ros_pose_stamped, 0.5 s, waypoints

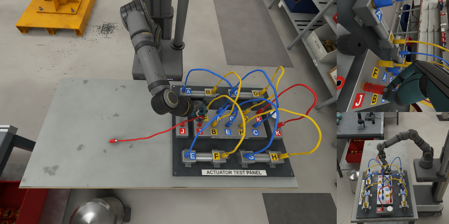R 503 234 927, 38 49 -79, -79 61 0, 0, tips 12 32 105, 13 47 106, 5 36 62. Base. Camera 753 80 1482, -45 4 -89, -2 100 5
pose: {position: {x: 0.5034, y: 0.2344, z: 0.9272}, orientation: {x: -0.415, y: 0.849, z: 0.144, w: 0.293}}
gripper: {position: 0.0000}
thumb: {thumb_x: 0.0124, thumb_y: 0.0323, thumb_z: 0.1048}
index: {index_x: 0.0134, index_y: 0.0474, index_z: 0.1057}
middle: {middle_x: 0.0048, middle_y: 0.0364, middle_z: 0.0615}
base: {forward: 0.0000, left: 0.0000, turn_left: 0.000}

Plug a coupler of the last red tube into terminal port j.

pose: {position: {x: 0.5038, y: 0.2352, z: 0.9219}, orientation: {x: -0.416, y: 0.849, z: 0.144, w: 0.293}}
thumb: {thumb_x: 0.0157, thumb_y: 0.0580, thumb_z: 0.0931}
index: {index_x: 0.0179, index_y: 0.0241, index_z: 0.0940}
middle: {middle_x: 0.0053, middle_y: 0.0365, middle_z: 0.0572}
base: {forward: 0.0003, left: -0.0010, turn_left: 0.000}
